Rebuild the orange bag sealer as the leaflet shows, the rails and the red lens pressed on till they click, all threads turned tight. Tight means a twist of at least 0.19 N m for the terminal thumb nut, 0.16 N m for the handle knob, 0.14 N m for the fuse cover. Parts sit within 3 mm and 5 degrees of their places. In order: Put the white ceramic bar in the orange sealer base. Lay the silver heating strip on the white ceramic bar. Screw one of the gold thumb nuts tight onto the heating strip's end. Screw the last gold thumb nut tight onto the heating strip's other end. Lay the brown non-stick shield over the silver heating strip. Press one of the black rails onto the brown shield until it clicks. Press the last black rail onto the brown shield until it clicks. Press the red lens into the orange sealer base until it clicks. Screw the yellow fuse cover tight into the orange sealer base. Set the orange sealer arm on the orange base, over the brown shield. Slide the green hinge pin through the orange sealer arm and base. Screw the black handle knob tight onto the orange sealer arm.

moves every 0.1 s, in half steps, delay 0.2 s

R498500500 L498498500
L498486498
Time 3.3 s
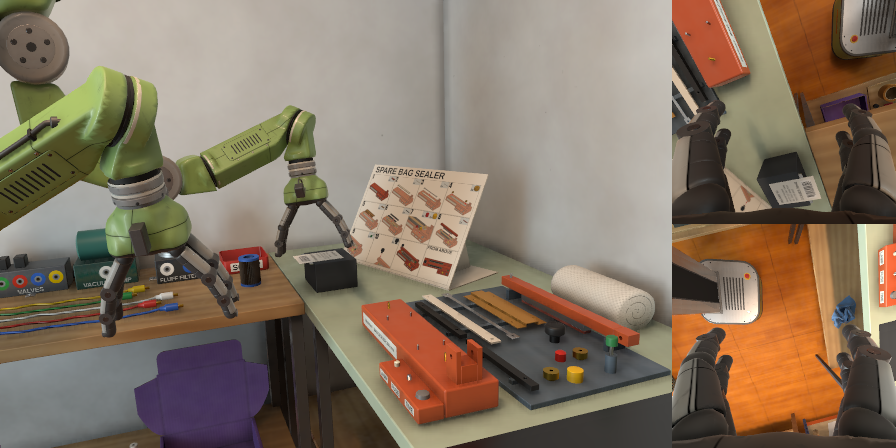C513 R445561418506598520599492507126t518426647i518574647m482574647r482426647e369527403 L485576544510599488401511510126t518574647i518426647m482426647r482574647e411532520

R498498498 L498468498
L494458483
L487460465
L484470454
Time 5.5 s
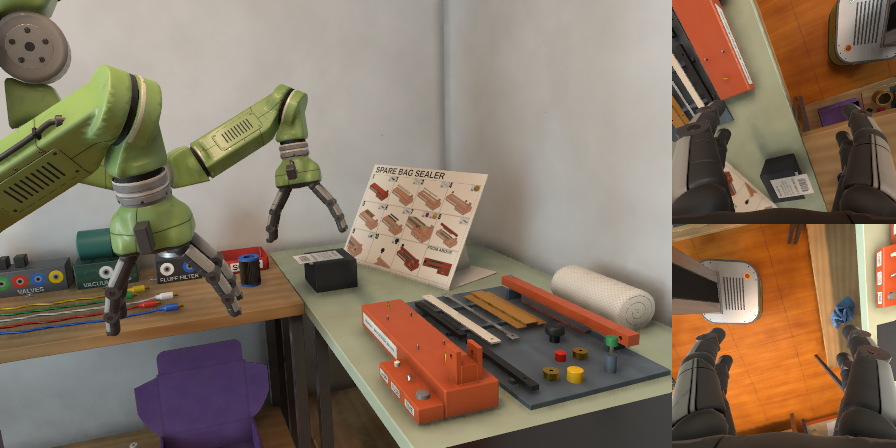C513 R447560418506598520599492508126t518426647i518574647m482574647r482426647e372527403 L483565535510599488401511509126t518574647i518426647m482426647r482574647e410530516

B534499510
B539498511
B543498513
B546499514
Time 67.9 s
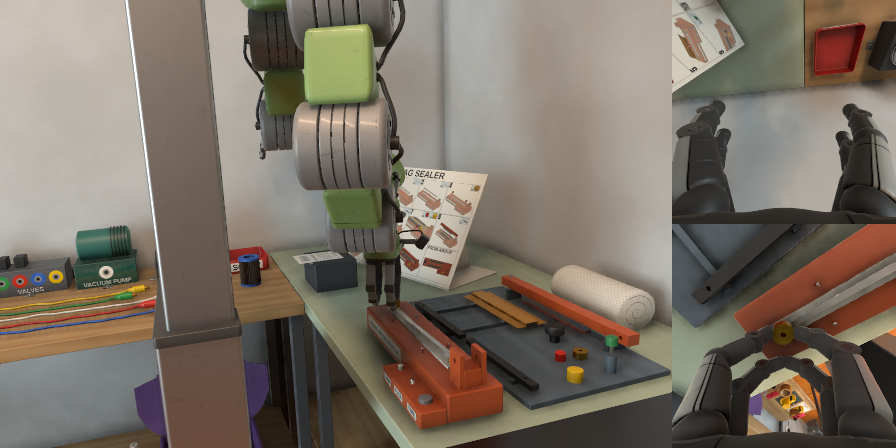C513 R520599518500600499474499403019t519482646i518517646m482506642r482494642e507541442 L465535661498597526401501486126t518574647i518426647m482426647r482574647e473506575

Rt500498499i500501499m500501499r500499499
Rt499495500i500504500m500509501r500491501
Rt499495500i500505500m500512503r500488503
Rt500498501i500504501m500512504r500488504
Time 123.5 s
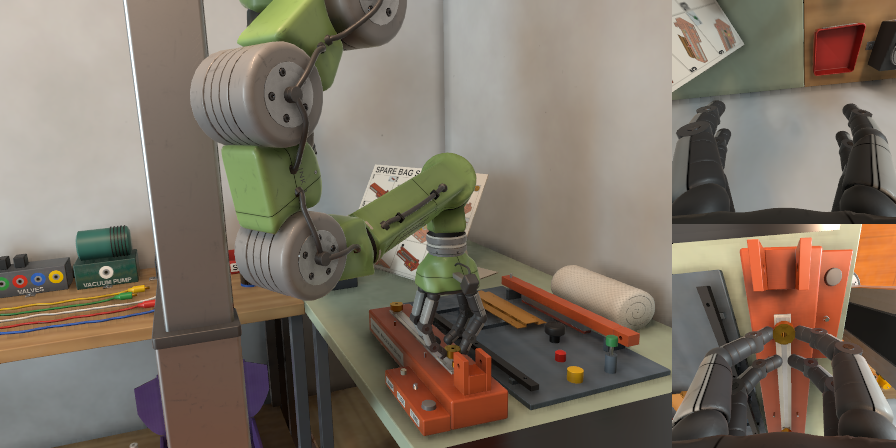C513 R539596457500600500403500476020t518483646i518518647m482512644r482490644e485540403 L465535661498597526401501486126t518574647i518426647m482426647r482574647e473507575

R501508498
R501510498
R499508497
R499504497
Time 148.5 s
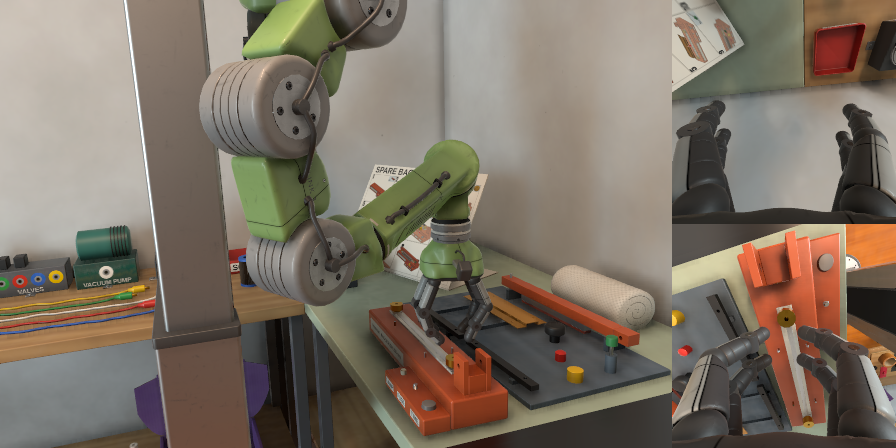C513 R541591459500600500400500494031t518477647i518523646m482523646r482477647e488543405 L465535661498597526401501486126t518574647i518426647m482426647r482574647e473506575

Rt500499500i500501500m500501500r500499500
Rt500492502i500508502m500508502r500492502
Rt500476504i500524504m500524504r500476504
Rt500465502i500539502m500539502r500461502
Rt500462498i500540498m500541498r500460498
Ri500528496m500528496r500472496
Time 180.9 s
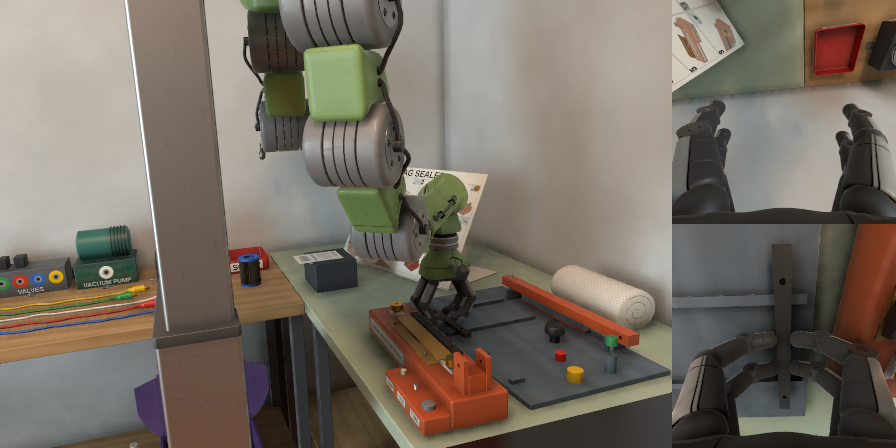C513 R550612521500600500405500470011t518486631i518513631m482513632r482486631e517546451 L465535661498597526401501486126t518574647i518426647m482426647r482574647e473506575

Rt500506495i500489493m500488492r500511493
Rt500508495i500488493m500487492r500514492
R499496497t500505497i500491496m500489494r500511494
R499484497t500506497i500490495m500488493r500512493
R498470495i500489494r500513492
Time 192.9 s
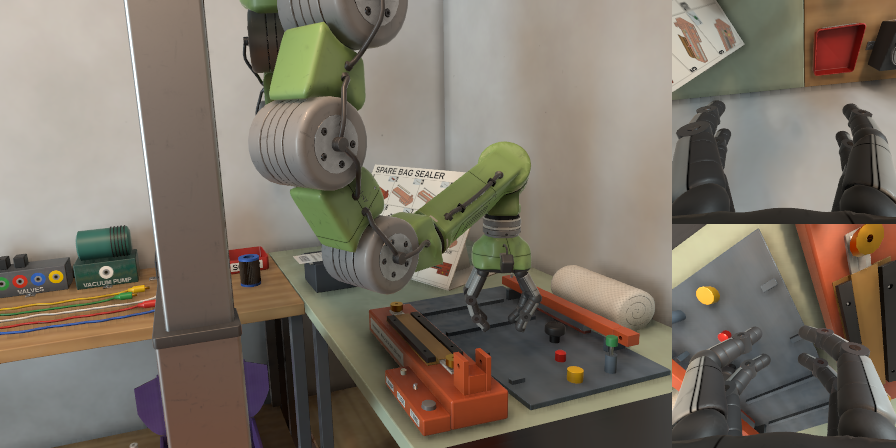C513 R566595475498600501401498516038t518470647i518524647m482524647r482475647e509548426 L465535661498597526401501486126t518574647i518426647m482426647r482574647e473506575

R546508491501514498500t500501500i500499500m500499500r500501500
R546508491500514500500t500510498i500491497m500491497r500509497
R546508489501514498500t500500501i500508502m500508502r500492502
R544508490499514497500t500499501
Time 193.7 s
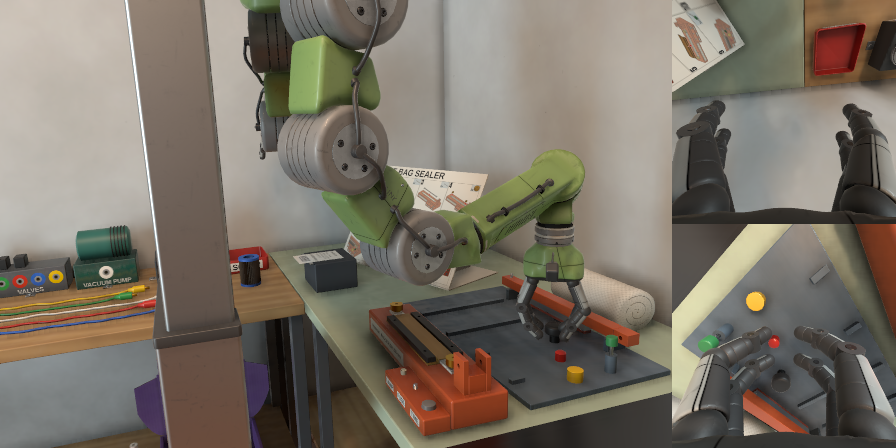C513 R585598472499600500406500535024t518480646i518519646m482519646r482481646e521548432 L465535661498597526401501486126t518574647i518426647m482426647r482574647e473506575

R506514496
R501510498
R499504497
R499502497
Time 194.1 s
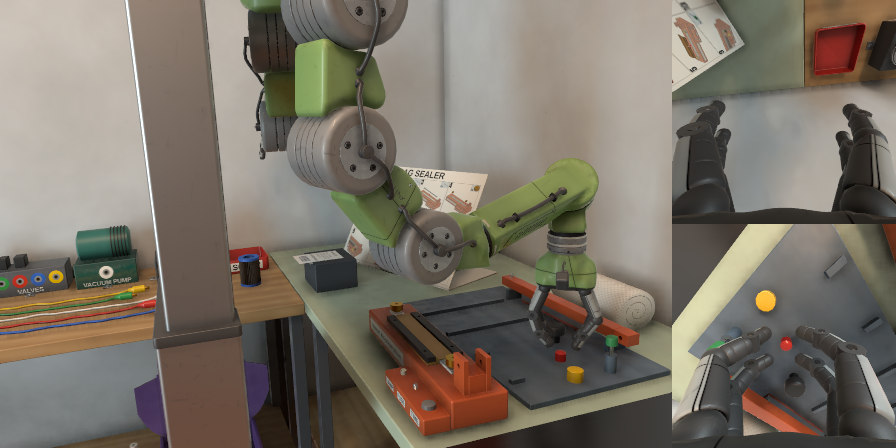C513 R590602471499600500409499540026t518479647i518521646m482521646r482479647e524548433 L465535661498597526401501486126t518574647i518426647m482426647r482574647e472506575

hold
hold
hold
hold
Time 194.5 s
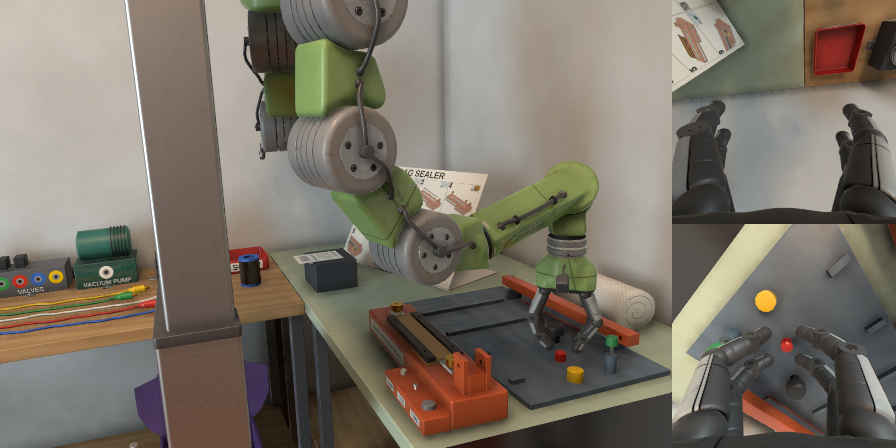C513 R590603471500600500409500540026t518479647i518521646m482521646r482479647e524548433 L465535661498597526401501486126t518574647i518426647m482426647r482574647e473506575

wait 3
R494510498
R490522499
R492526497
R496522499
R499520497
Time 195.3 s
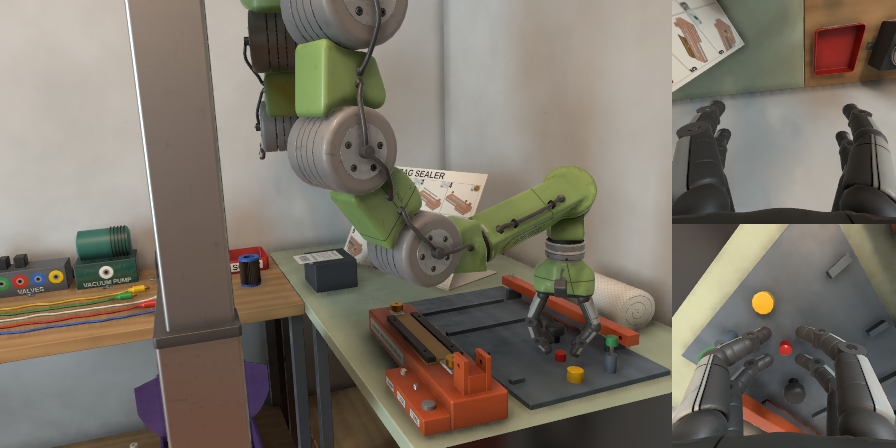C513 R589605471500600500408500540026t518479647i518521646m482521646r482479647e523549432 L465535661498597526401501486126t518574647i518426647m482426647r482574647e473506575

R499518497
R499512497
hold
hold
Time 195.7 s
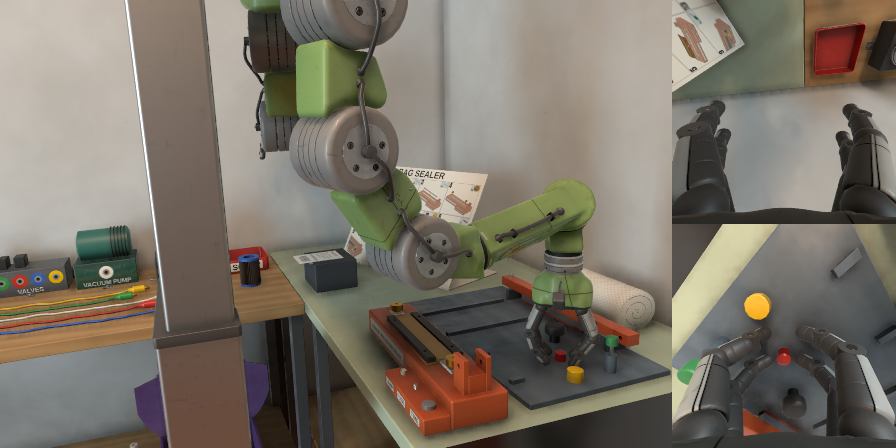C513 R589610471500600500408500540026t518479647i518521646m482521646r482479647e522550432 L465535661498597526401501486126t518574647i518426647m482426647r482574647e473506575

Rt500503500i500498500m500498500r500503500
Rt500505500i500495500m500496500r500505500
Rt500505500m500496500
Rt500504500i500495500m500496500r500505500
Rt500502499i500498499r500503499
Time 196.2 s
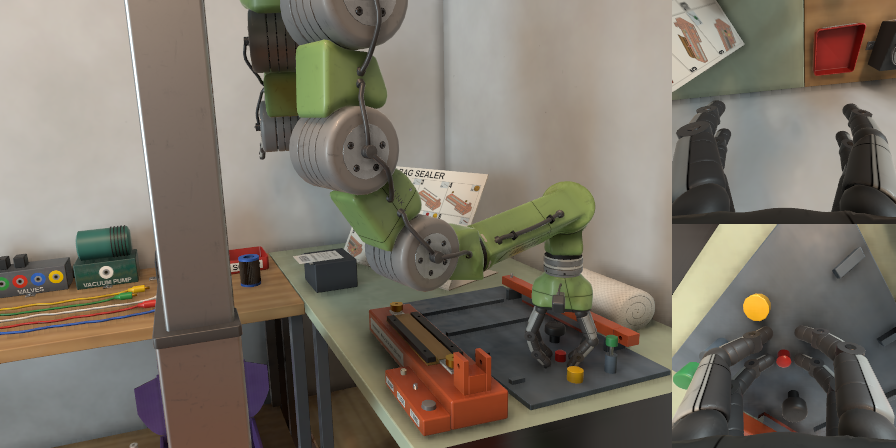C513 R589611471500600500409500540022t518482647i518519646m482519646r482480647e522550432 L465535661498597526401501486126t518574647i518426647m482426647r482574647e473506575

Rt500505498i500493498m500493498r500509497
R499498497t500508497i500488496m500488496r500513495
R499482497t500508497i500489496m500487495r500513495
R494466498501502498500
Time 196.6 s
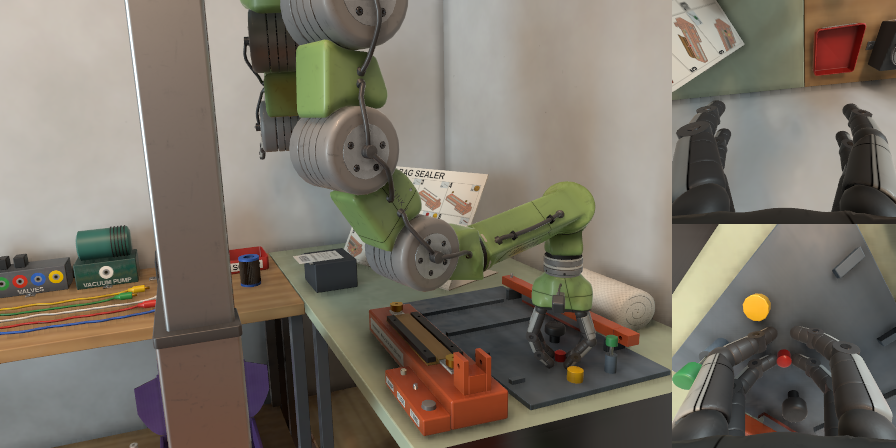C513 R589611471500600500409500540013t518486646i518515646m482516646r482484646e522550432 L465535661498597526401501486126t518574647i518426647m482426647r482574647e473506575

R472464495501510498500t500494503i500508504m500499501r500500501
R450466491501518498500i500508504
R426464489503526499500r500501501
R407464487503532499500
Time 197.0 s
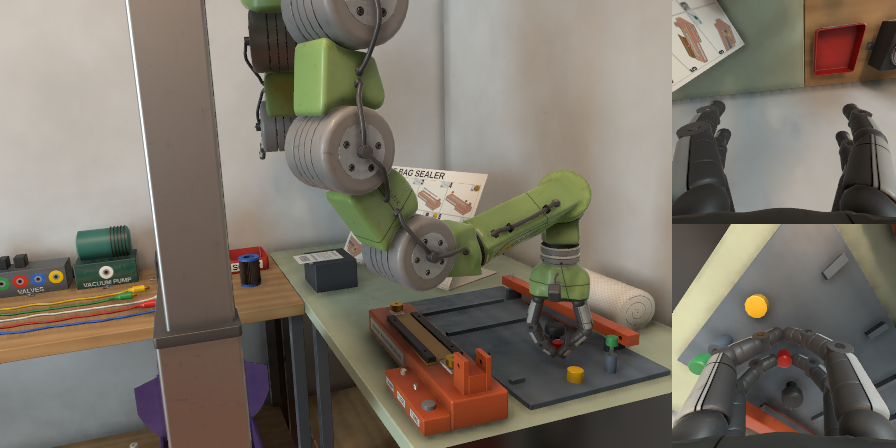C513 R586605471501600500410501543000t518491644i518507644m482515646r482485646e520550431 L465535661498597526401501486126t518574647i518426647m482426647r482574647e473506575

R401466487503534499500r500503500
R401468487503534499500m500497499
R399472486502536501500r500504499
R400478484501536503500
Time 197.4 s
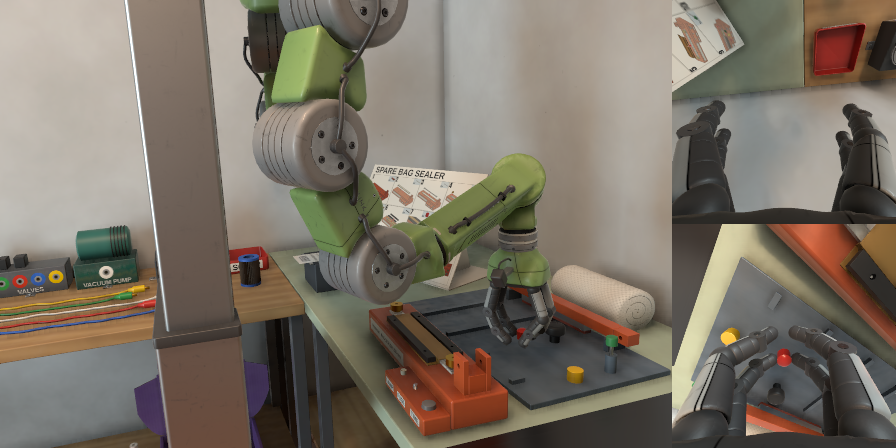C513 R568598469503600502422501562011t518486647i518513647m482516648r482484648e505550422 L465535661498597526401501486126t518574647i518426647m482426647r482574647e473506575

R400486482501536503500m500496498r500504498
R398492481501536504500
R399504480501536504500r500504498
R402514478500536506500
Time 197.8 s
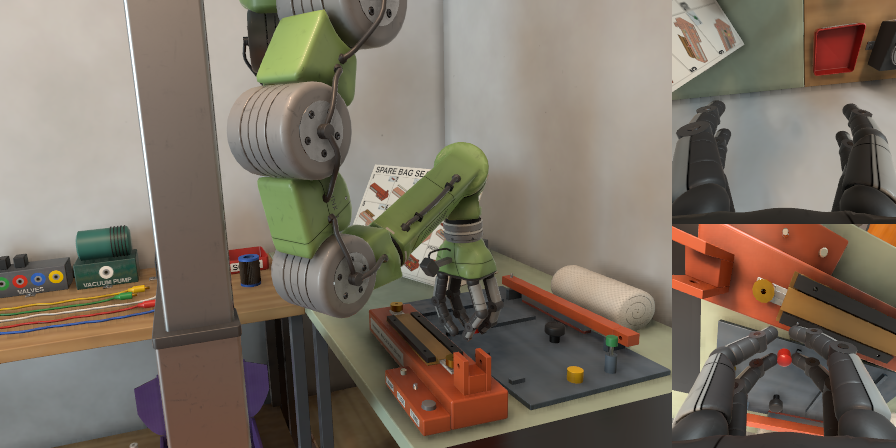C513 R549593466504600502439501579011t518486647i518513647m482516647r482485648e493549409 L465535661498597526401501486126t518574647i518426647m482426647r482574647e473506575

R408526478498534506500m500496498
R420536480498530506500m500495498
R450536487499520504500r500505498
R477530494501510504500
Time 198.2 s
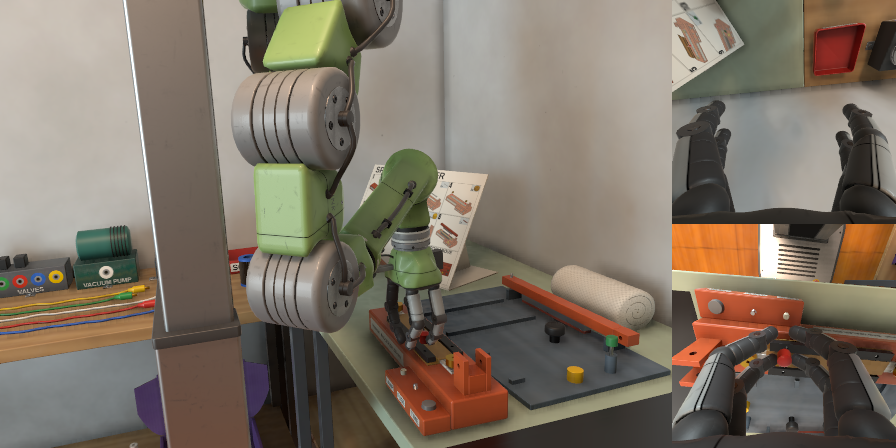C513 R527594462502600501463500593011t518486647i518513647m482515647r482485647e489547393 L465535661498597526401501486126t518574647i518426647m482426647r482574647e473506575

R491522497501504503500
R494512498m500494499
R496506499
hold
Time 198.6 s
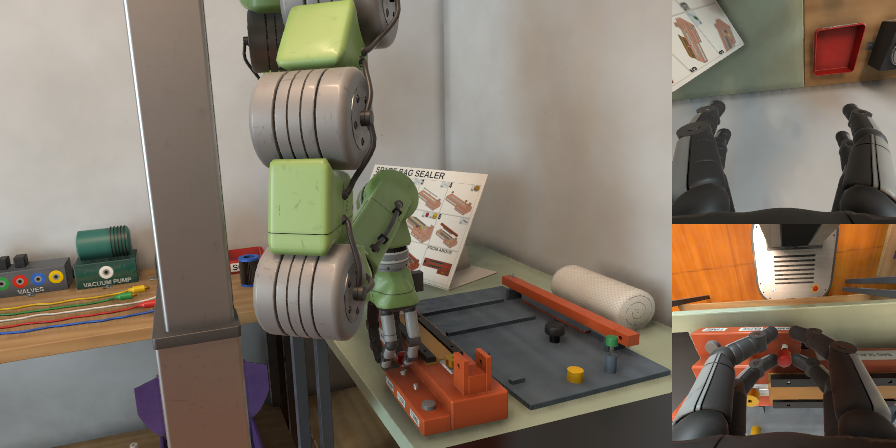C513 R518601460500600500475500597011t518486647i518513647m482515646r482485647e491547387 L465535661498597526401501486126t518574647i518426647m482426647r482574647e473506575

Rm500494498r500505499
hold
Rr500506499
Rm500494498r500506498
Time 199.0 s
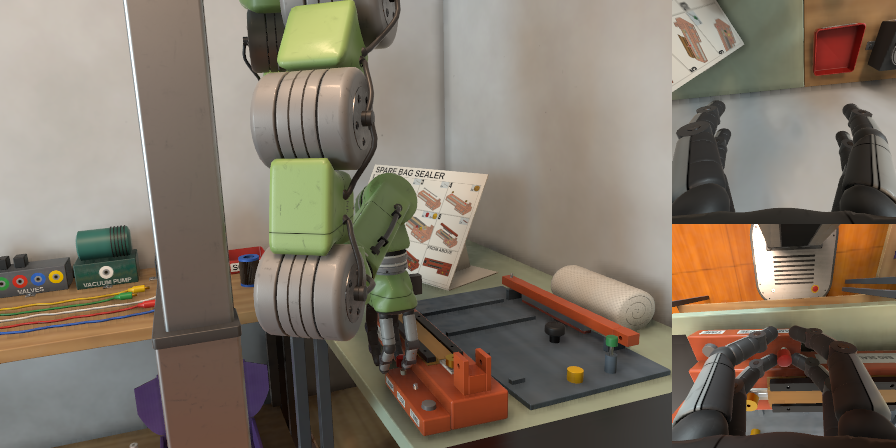C513 R517602460500600500475500597011t518486647i518513647m482515647r482485647e491547387 L465535661498597526401501486126t518574647i518426647m482426647r482574647e473506575

hold
Rm500493498r500507498
hold
Rm500493497r500507498
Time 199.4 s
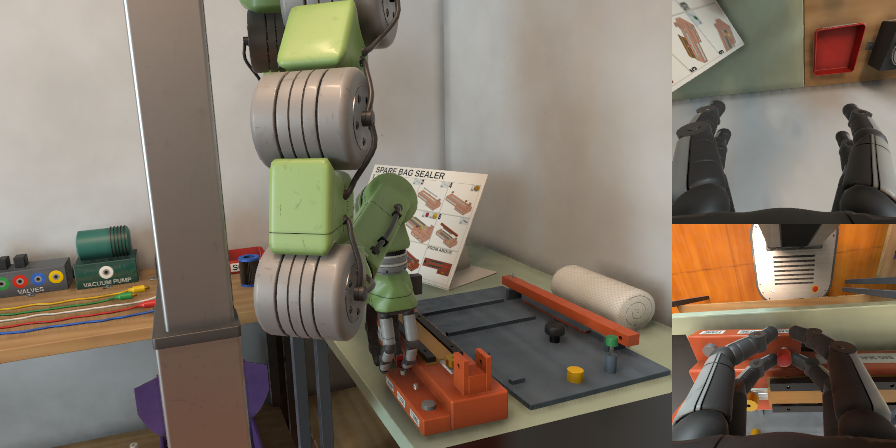C513 R517602460500600500475500597011t518486647i518513647m482515647r482485647e491547387 L465535661498597526401501486126t518574647i518426647m482426647r482574647e473506575

Rr500507497
R503502499502502501500
R503504499506502500500m500493497
R503504497508500501500
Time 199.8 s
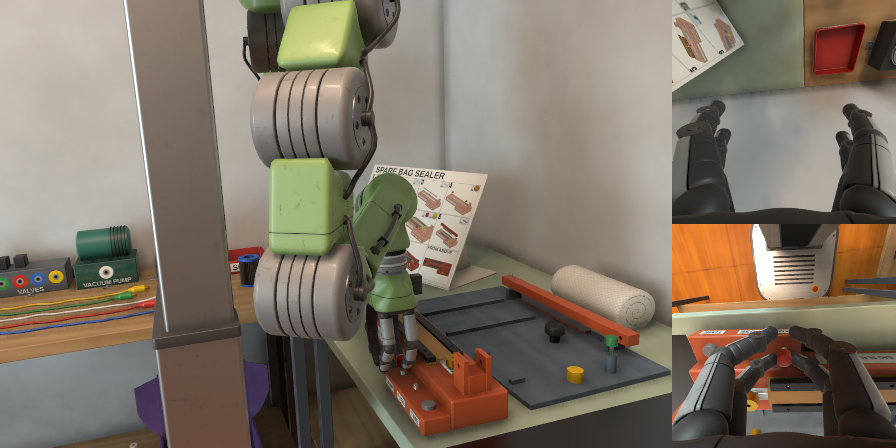C513 R517602460500600500475500597011t518486647i518513647m482515647r482485647e491547387 L465535661498597526401501486126t518574647i518426647m482426647r482574647e473506575

R503504497506500500500
R501508498504500499500m500492497
R501512498r500507497
R501512498
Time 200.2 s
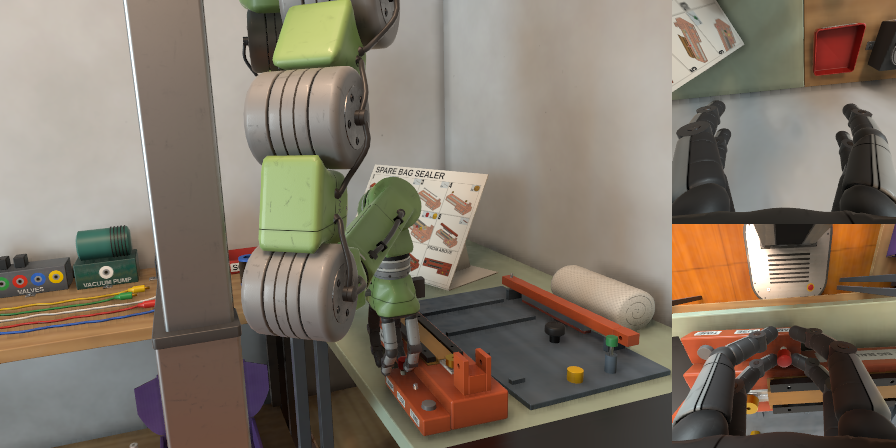C513 R518603460500600504476496597011t518486647i518513647m482515646r482485647e489546386 L465535661498597526401501486126t518574647i518426647m482426647r482574647e473506575

R501510498
Rr500508498
Rm500492498
R499500497
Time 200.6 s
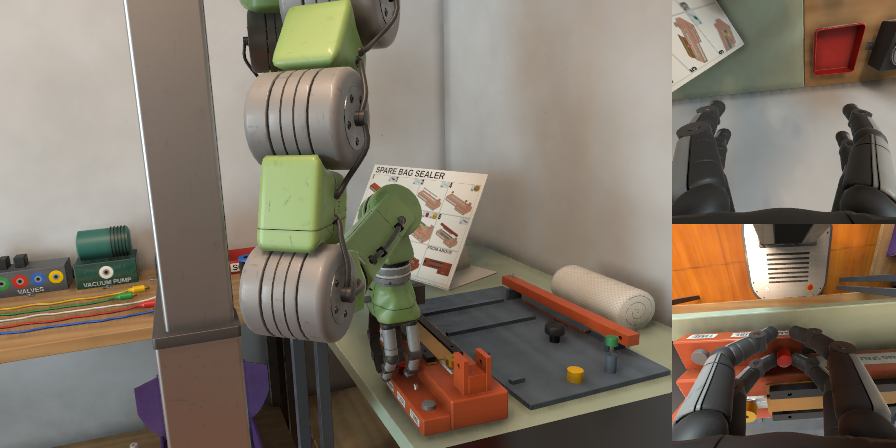C513 R518606460500600505476495597011t518486647i518513647m482515646r482485646e488546385 L465535661498597526401501486126t518574647i518426647m482426647r482574647e473506575

hold
Rm500491497r500508497
Rt500497500i500503500m500494497r500506497
Rt500493500i500508500m500499498r500500498
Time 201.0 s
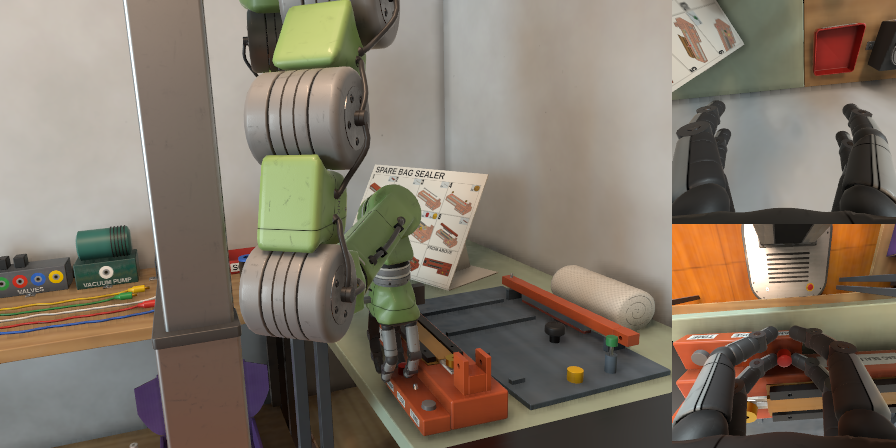C513 R518606460500600505476495597011t518486647i518513647m482515647r482485647e488546385 L465535661498597526401501486126t518574647i518426647m482426647r482574647e473506575

Ri500507500m500500498r500499498
R501500498m500501498r500498498
Rm500502499r500498499
Rm500503500r500497500
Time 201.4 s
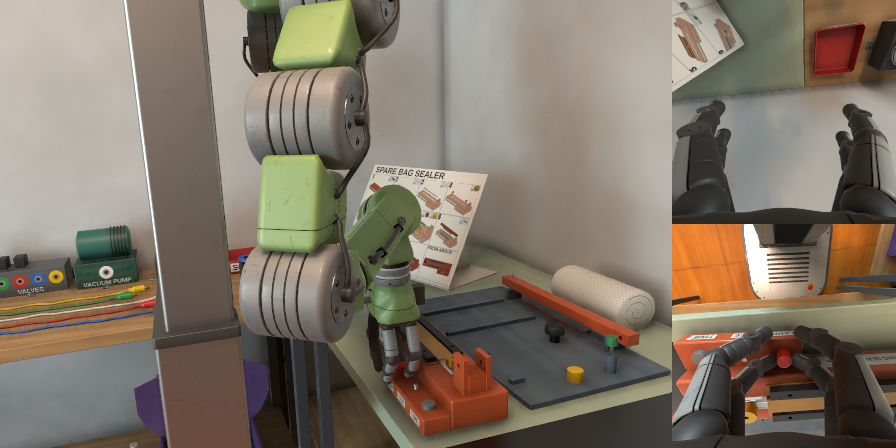C513 R518606460500600505476495597024t518480647i518520647m482516645r482484645e488546385 L465535661498597526401501486126t518574647i518426647m482426647r482574647e473506575

R501498498m500503501r500496502
R499488497496500501500m500503502
R498480499494500500500
R497476501494500500500m500502501
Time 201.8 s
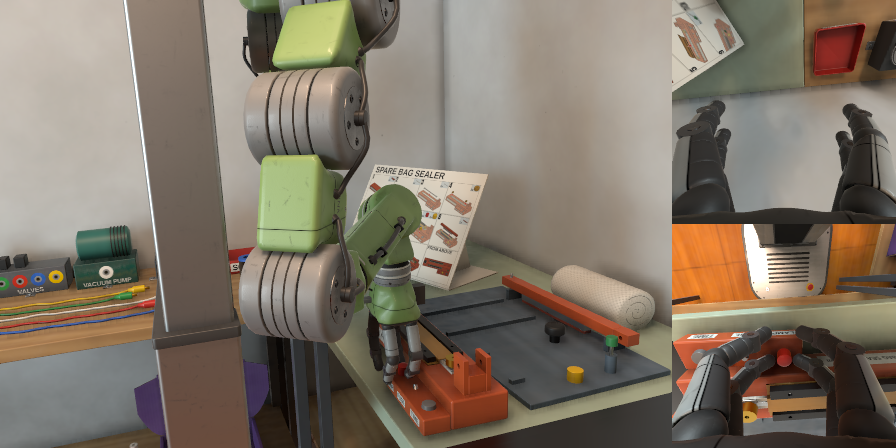C513 R518605460500600505476495597026t518479647i518521647m482519645r482480646e488546385 L465535661498597526401501486126t518574647i518426647m482426647r482574647e473506575

R498478499494500500500
hold
R499496497
hold
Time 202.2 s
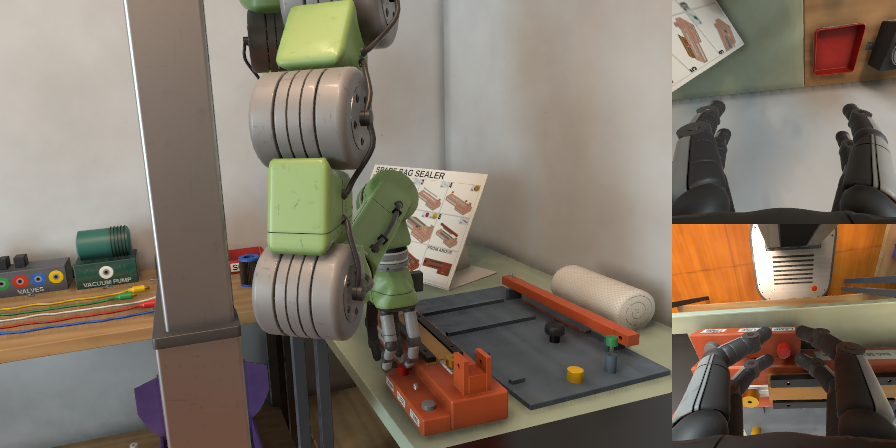C513 R517601460500600500476500597026t518479647i518521647m482521647r482479646e491547387 L465535661498597526401501486126t518574647i518426647m482426647r482574647e473506575

R501500498
Rt500503500i500497500m500497500r500502500
Rt500505500i500494500m500495500r500505500
Rt500505500m500495500
Rt500505500i500494500m500495500r500505500
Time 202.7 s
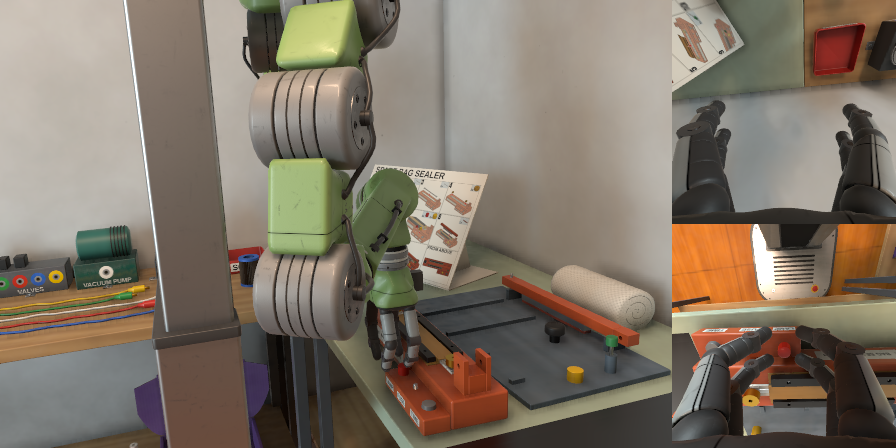C513 R517601460500600500476500597025t518480647i518520647m482520647r482480646e491547388 L465535661498597526401501486126t518574647i518426647m482426647r482574647e473506575

Rt500505500i500494500m500495500r500505500
Rt500505500i500494500m500495500r500505500
Rt500505500i500494500m500494500r500505500
Rt500505500i500494500m500494500r500505500
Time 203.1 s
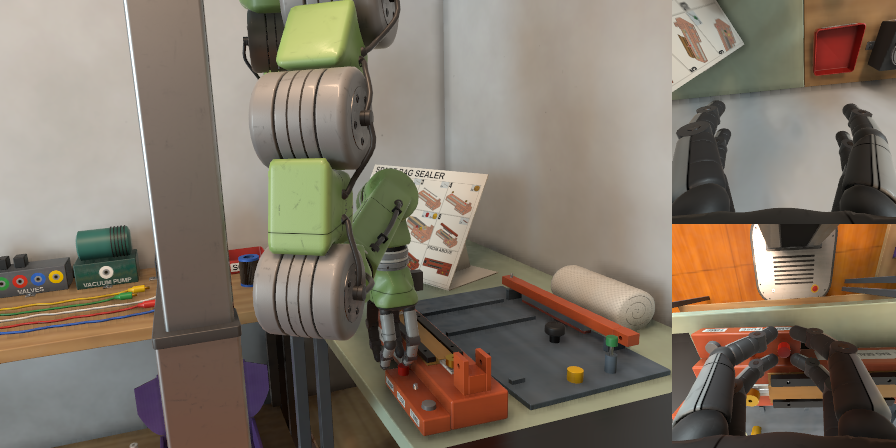C513 R517601460500600500476500597011t518487647i518513647m482514647r482486646e491547388 L465535661498597526401501486126t518574647i518426647m482426647r482574647e473506575

Rt500505500i500494500m500494500r500505500
Rt500504500m500495500r500505500
Rt500502499i500496498m500498499r500502499
R499508497t500505498i500492496m500493497r500506497
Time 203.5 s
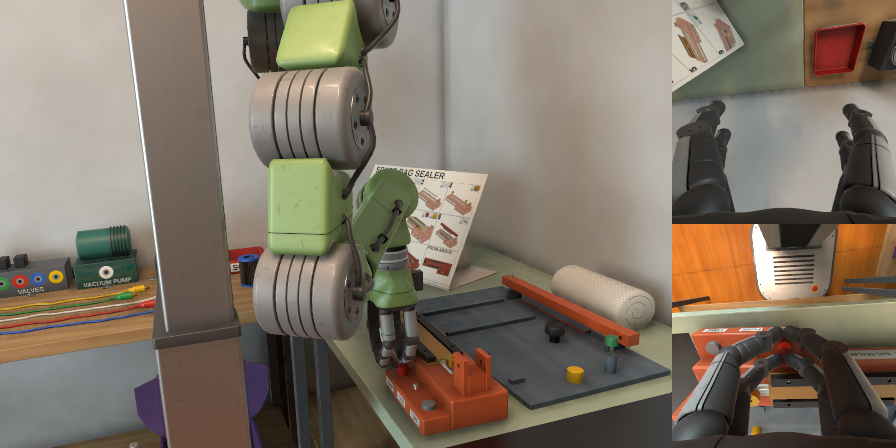C513 R517601460500600500476500597000t518493647i518507647m482508647r482491647e491547388 L465535661498597526401501486126t518574647i518426647m482426647r482574647e473506575

R499518497
R501520498
R499526496t500505498r500505499
R499532496
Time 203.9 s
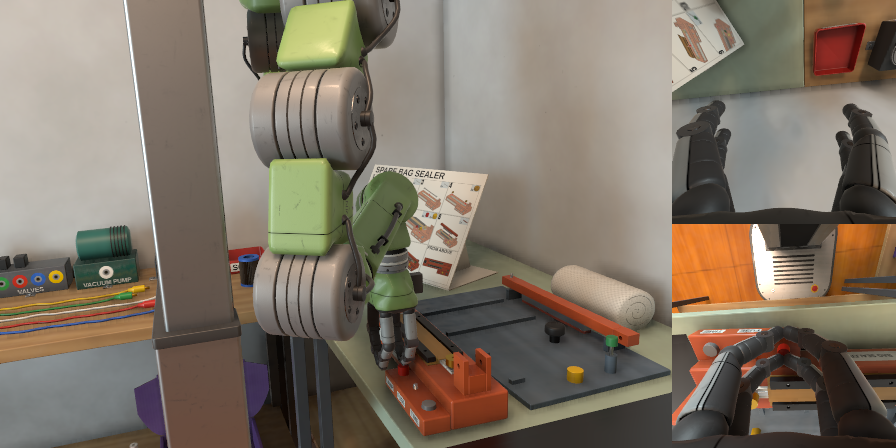C513 R517602460500600500476500597000t518494647i518506647m482505646r482493646e491547387 L465535661498597526401501486126t518574647i518426647m482426647r482574647e473506575

R500538494t500504498m500496499
R500538494i500494497m500497500r500506500
hold
hold
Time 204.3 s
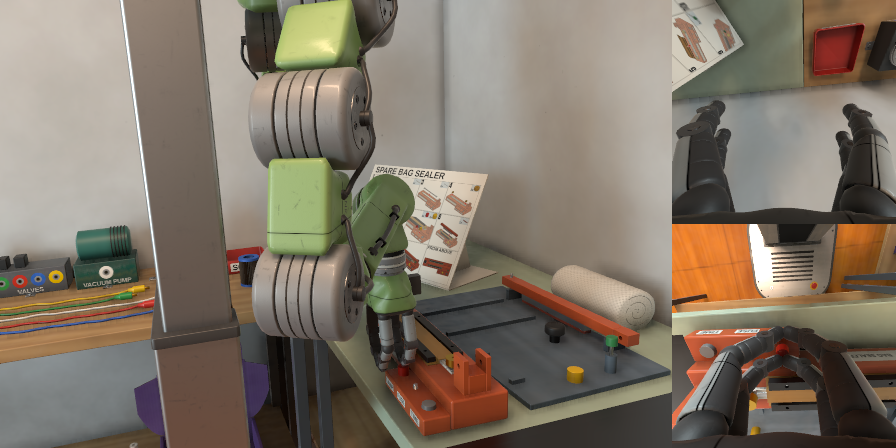C513 R517602460502600502476499597000t518494647i518506647m482504644r482491644e492547387 L464535661498597526401502486126t518574647i518426647m482426647r482574647e473506575

Rt500503498
R503534492i500494498r500506501
R503520492t500498499i500501499m500503502r500501502
R503504492t500488500i500512500m500513503r500491503
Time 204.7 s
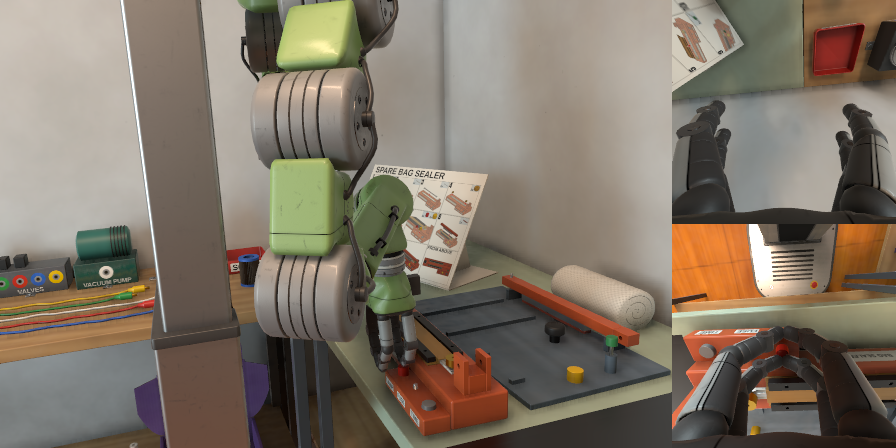C513 R517603460503600502476499597000t518494647i518506647m482504644r482491644e492547387 L464535661498597526401502486126t518574647i518426647m482426647r482574647e473507575

R509488493501498504500t500482500i500519500m500520502r500484502
R519470494505498498500m500521502r500483502
R538458494512498489500m500512501
R556458492519498481500t500498500m500504500r500496500
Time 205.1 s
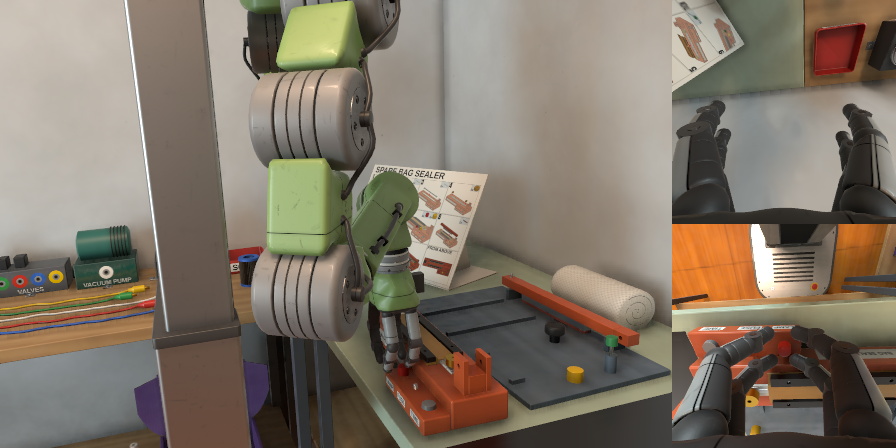C513 R519601460502600502475499597024t518479646i518519647m482518646r482481646e491547387 L465535661498597526401501486126t518574647i518426647m482426647r482574647e472507575

R569458490522496478500i500501500r500499500
R577458491521496478500
R587470492514496479500t500501500i500499500m500499500r500501500
R593484494504496482500
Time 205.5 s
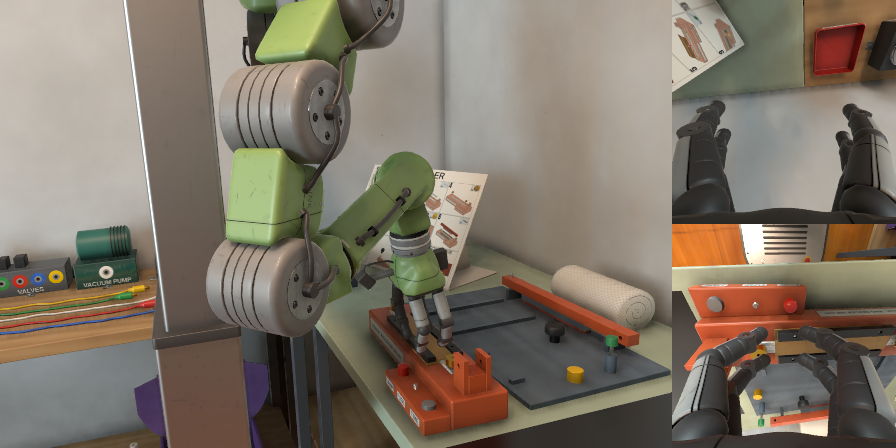C513 R532591459514598516472489595034t518475646i518525647m482525646r482475646e481544387 L465535661498597526401501486126t518574647i518426647m482426647r482574647e473506575

R597492494496498488500
R600498493492498493500
R600508493490496499500
R598516494487496506500
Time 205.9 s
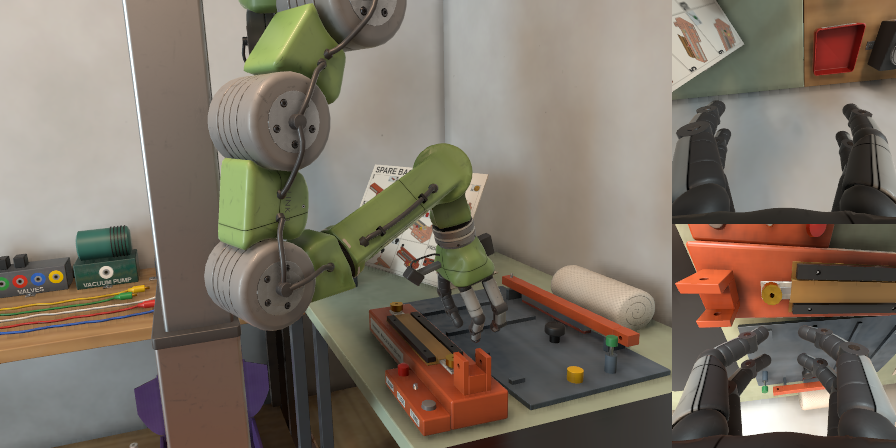C513 R553587458524595518468490594032t518476646i518524647m482524646r482476646e476547400 L465535661498597526401501486126t518574647i518426647m482426647r482574647e472506575

R591526494484496516500
R584536496483496524500
R577540497483496526500
R567538496486498523500
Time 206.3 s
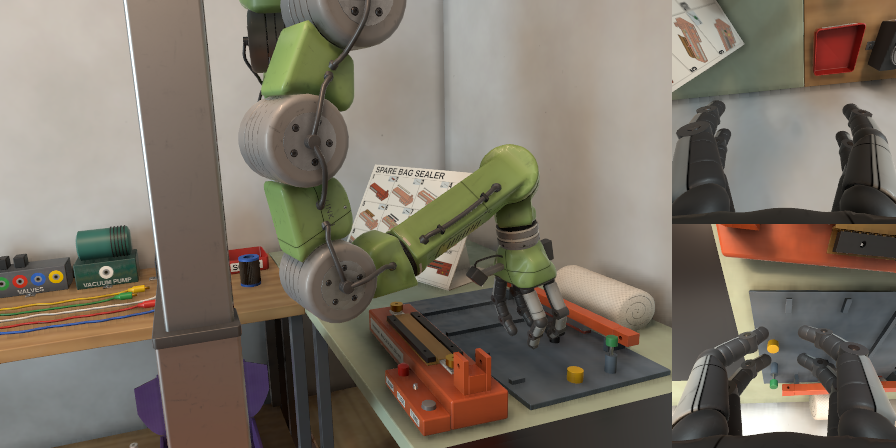C513 R574592456516598509465497594032t518476646i518524647m482524646r482476646e494552417 L465535661498597526401501486126t518574647i518426647m482426647r482574647e473506575

R540532495491498514500
R514526496495500507500
R501518496
R499510497
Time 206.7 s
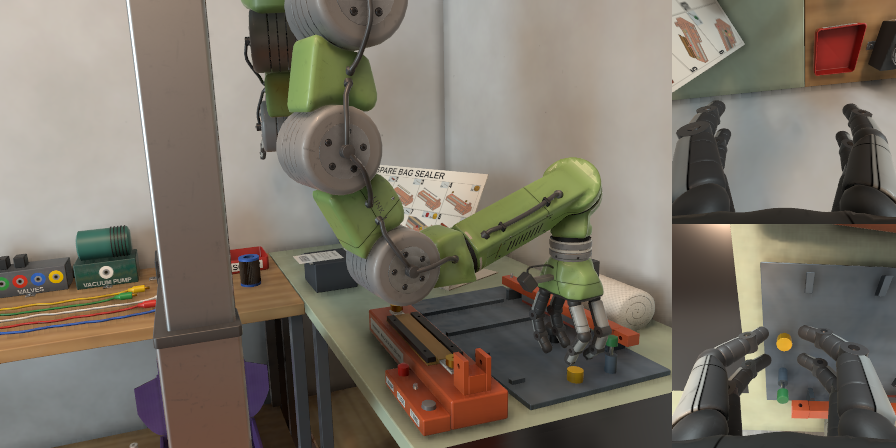C513 R586600456500600500464500593032t518476646i518524647m482524646r482476646e515552426 L466535662498597526401501486126t518574647i518426647m482426647r482574647e473506575

R499506497
hold
hold
hold
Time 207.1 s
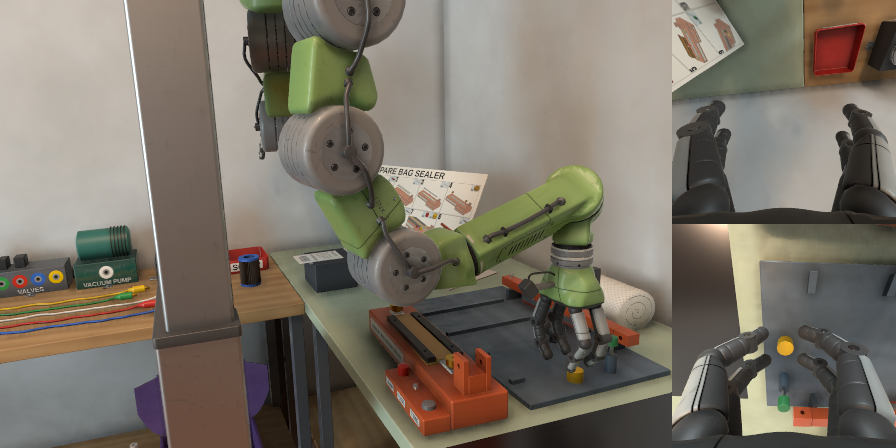C513 R586603456500600500464500593032t518476646i518524647m482524646r482476646e516552426 L465535661498597526401501486126t518574647i518426647m482426647r482574647e472506575

hold
hold
hold
hold
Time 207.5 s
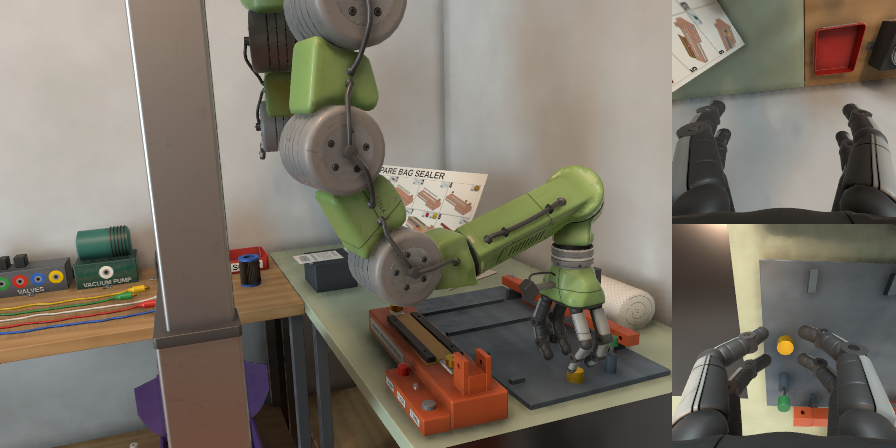C513 R586603456500600500464500593032t518476646i518524647m482524646r482476646e516552426 L465535661498597526401501486126t518574647i518426647m482426647r482574647e473506575

R496510499
R496520501
R496524501
R498522499
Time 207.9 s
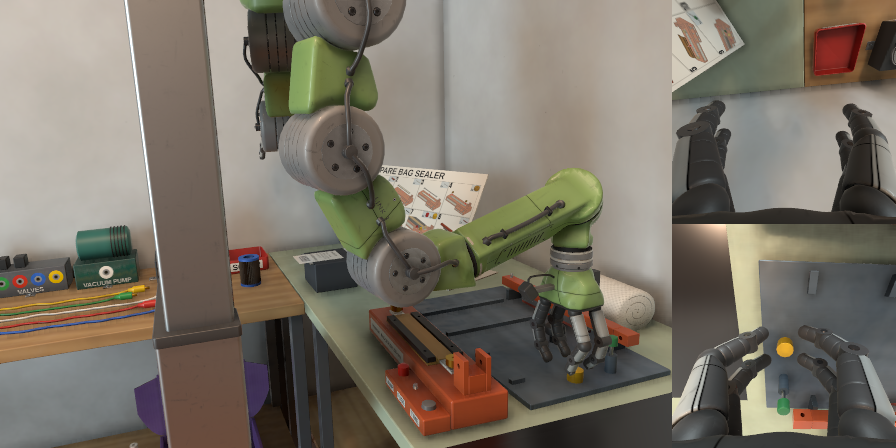C513 R586604456500600500464500593032t518476646i518524647m482524646r482476646e515552426 L465535661498597526401501486126t518574647i518426647m482426647r482574647e473506575

R499520497
R499518497
R499510497
R499502497
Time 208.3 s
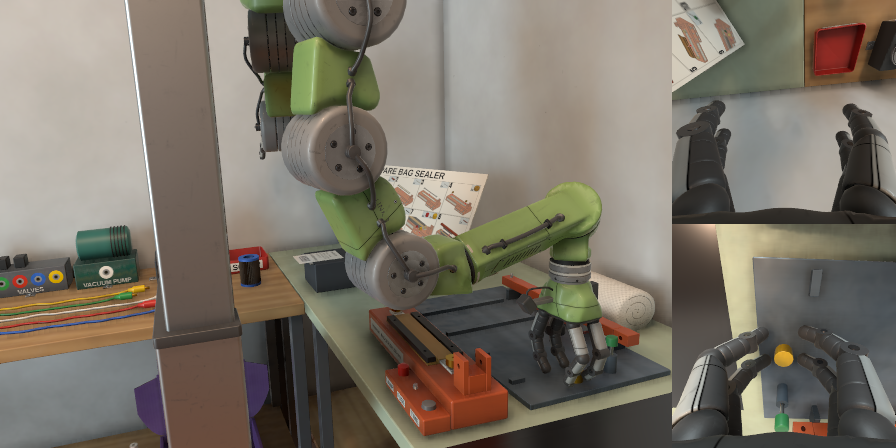C513 R585609456500600500464500593032t518476646i518524647m482524646r482476646e515553426 L465535661498597526401501486126t518574647i518426647m482426647r482574647e473506575

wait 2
R499500497
Rt500502500i500497500m500498500r500502500
Rt500504500i500495500m500496500r500504500
Rt500504500i500495500m500496500r500504500
Rt500504500i500496500m500496500r500504500
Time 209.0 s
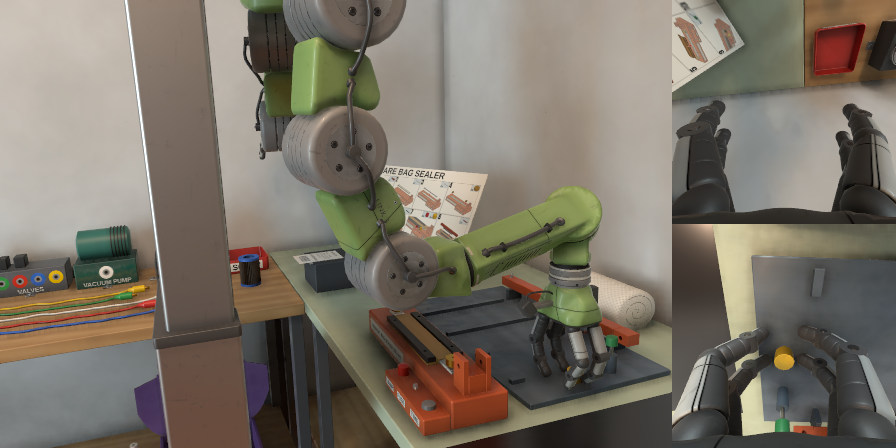C513 R586610456500600500464500593030t518477646i518522647m482523646r482477646e515553426 L465535661498597526401501486126t518574647i518426647m482426647r482574647e473506575

Rt500501500i500496499
Rt500505499i500492497m500493498r500507498
Rt500506498i500490497m500491497r500509497
Rt500506498i500492497m500490497r500510497
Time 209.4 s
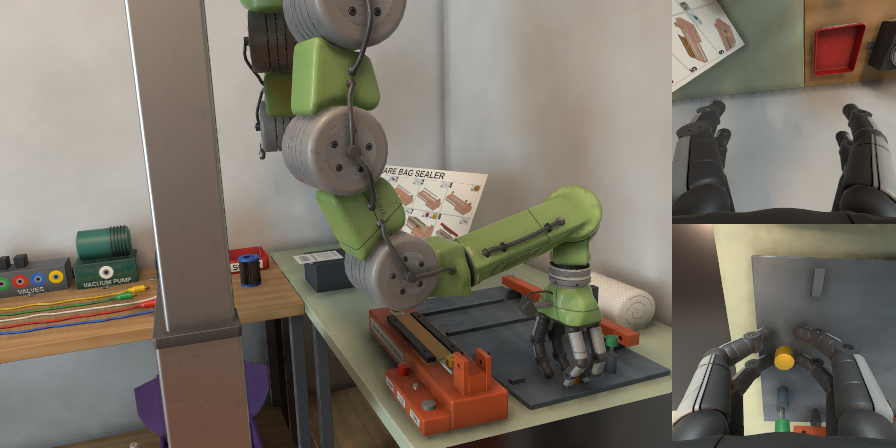C513 R586610456500600500464500593020t518481646i518517646m482519646r482481646e515553426 L465535661498597526401501486126t518574647i518426647m482426647r482574647e473506575

R499496497
R499484497t500496502i500508503m500499501r500501501
R494470498
R478464501
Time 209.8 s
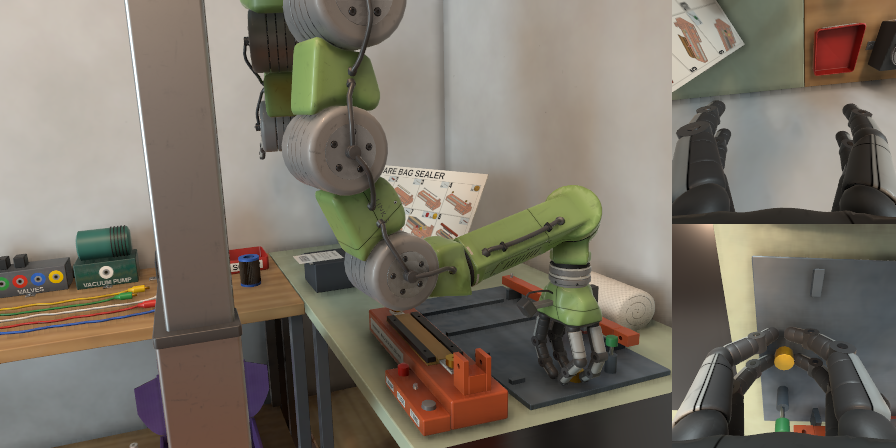C513 R586610456500600500464500593005t518487644i518508643m482518646r482482646e515553426 L465535661498597526401501486126t518574647i518426647m482426647r482574647e473506575

R456464504501502498500r500503500
R432464506501502496500r500503499
R416462509501504496500m500497499
R408462508501504498500r500503499
